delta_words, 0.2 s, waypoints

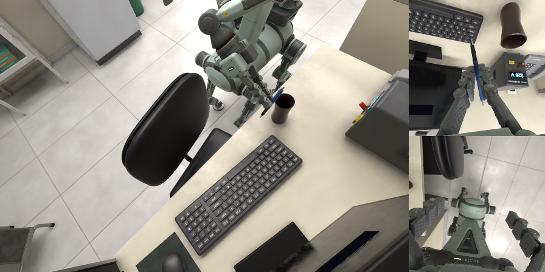R -187 334 589, 0 100 0, -71 0 71, 116. L 103 498 332, 55 70 -46, 46 21 86, 9. Camera 707, -13 90 42, 99 14 0

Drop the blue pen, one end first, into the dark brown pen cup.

R right 0 L right 18 up 4 away 19 tipaway 1 cw 5 tipright 8 close 9
